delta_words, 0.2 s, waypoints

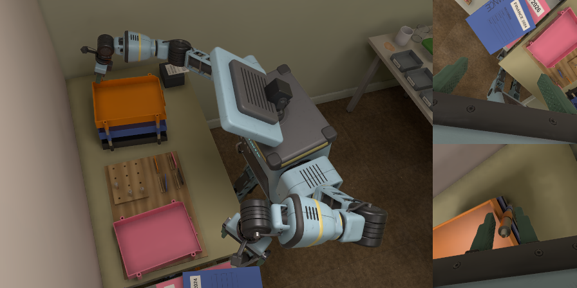R -428 1374 1246, -29 96 -1, 0 1 100, 32. L 158 1043 354, -1 100 0, -78 -1 62, 110. Base. Camera 1611, 7 83 55, 100 -8 0

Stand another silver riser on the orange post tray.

R up 4 tipaway 0 L right 0 B500500500
